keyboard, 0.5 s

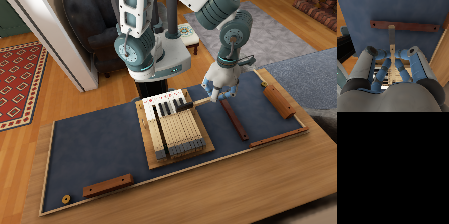R 158 490 398, 0 100 0, -46 1 -89, 17, tips 0 -18 156, 17 0 157, 0 19 157, -16 0 156. Base. Camera 621, -5 83 56, 100 6 0

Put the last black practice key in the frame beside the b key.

> a92 f1 s62 e40 l1 x14 ring -1 0 2
